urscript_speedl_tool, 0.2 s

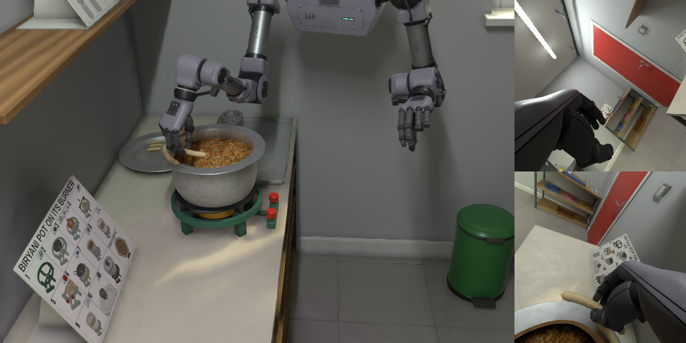R -232 791 1483, 9 99 10, -58 13 -80, 11, tips 15 34 124, 21 59 125, 5 60 125, -12 41 61, -27 39 55. L 358 721 1340, -7 75 -66, 46 61 64, 34, tips 15 -23 124, 23 -71 126, 5 -72 126, -11 -40 66, -27 -38 59. Base. Camera 1122, -2 51 86, 100 4 0

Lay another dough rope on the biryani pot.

speedl(in_tool([0.120, -0.040, 0.035, -0.25, -0.14, -1.16]), a=5) # right
rq_move(255) # right
set_thumb([0.000, 0.000, 0.000]) # right
set_index([0.000, 0.000, 0.000]) # right
set_middle([0.000, 0.000, 0.000]) # right
set_ring([0.000, 0.000, 0.000]) # right
set_little([0.000, 0.000, 0.000]) # right
speedl(in_tool([0.000, 0.000, 0.000, 0.00, 0.00, 0.00]), a=5) # left
rq_move(165) # left
set_thumb([0.000, 0.000, 0.000]) # left
set_index([0.000, 0.000, 0.000]) # left
set_middle([0.000, 0.000, 0.000]) # left
set_ring([0.000, 0.000, 0.000]) # left
set_little([0.000, 0.000, 0.000]) # left
set_base([0.000, 0.000, 0.00])
